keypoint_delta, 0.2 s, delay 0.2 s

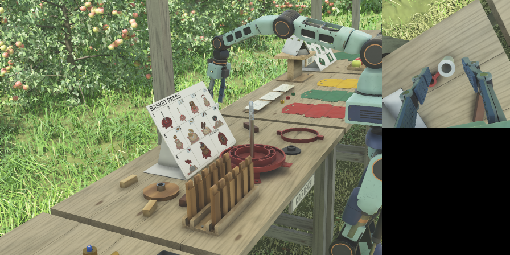R 79 578 2177, -15 98 15, 72 0 70, 64. Base. Camera 1509, -2 31 95, 100 6 0

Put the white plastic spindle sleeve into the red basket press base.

R500515500500500500500500500 B500500500
